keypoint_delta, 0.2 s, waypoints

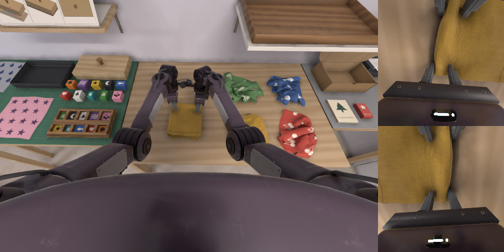R 47 664 468, -7 99 -11, 1 11 99, 34. L -76 664 482, 7 99 -11, 0 -11 -99, 34. Base. Head 0 62. Camera 1482, 0 88 47, 100 0 0

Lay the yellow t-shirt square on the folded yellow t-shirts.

R500503497500501508500499498 L500503499500501504500500494 B500500500
